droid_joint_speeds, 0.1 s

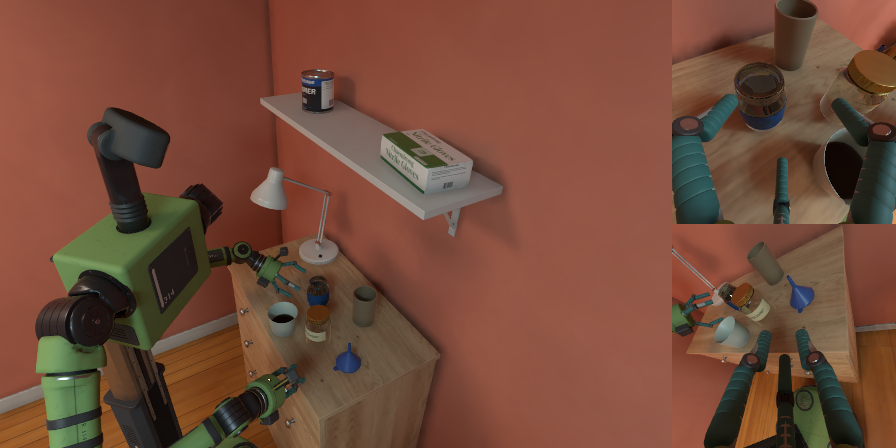R joints 20 43 -59 116 -116 26 -26, 383 26 161, 28 86 -43, 94 -33 -4, 32. L joints -43 -6 47 119 -101 44 -31, 264 416 106, 87 7 -50, 34 -80 49, 102. Torso joints 932. Camera 637 -607 1071, -20 81 -55, 97 25 2

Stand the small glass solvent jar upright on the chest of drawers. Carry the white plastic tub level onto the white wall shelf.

[0.14, -0.53, -0.41, -0.61, 0.95, -0.03, -0.97, 0.69, -0.01, -0.04, 0.05, 0.02, -0.06, 0.09, 0.73, 0.00, 0.000]
